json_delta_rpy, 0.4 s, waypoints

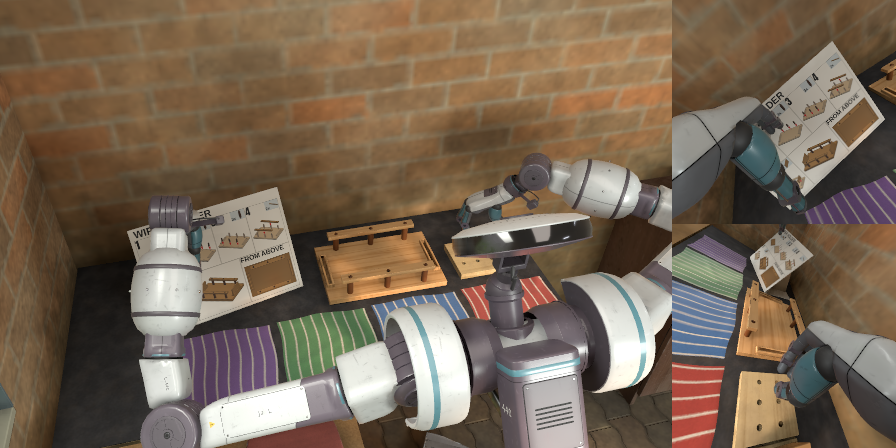R 632 -178 130, 2 3 -100, 43 90 4, 17, tips 22 40 153, 30 77 154, 6 77 155. L 593 613 247, 0 0 -100, -100 0 0, 119, tips 21 14 152, 30 -130 154, 6 -130 154. Base. Camera -582 509 1261, 76 -17 -63, -22 -97 -1

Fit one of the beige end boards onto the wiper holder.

{"right": {"position": {"x": 12.7, "y": -81.2, "z": -9.3}, "rotation": {"roll": 0.6, "pitch": -0.1, "yaw": 21.5}, "thumb": {"thumb_x": 0.1, "thumb_y": -0.3, "thumb_z": 0.1}, "index": {"index_x": 0.2, "index_y": -0.5, "index_z": 0.2}, "middle": {"middle_x": 0.0, "middle_y": 0.2, "middle_z": 0.1}}, "left": {"position": {"x": 0.1, "y": 0.0, "z": -0.1}, "rotation": {"roll": 0.1, "pitch": 0.1, "yaw": 0.0}}}
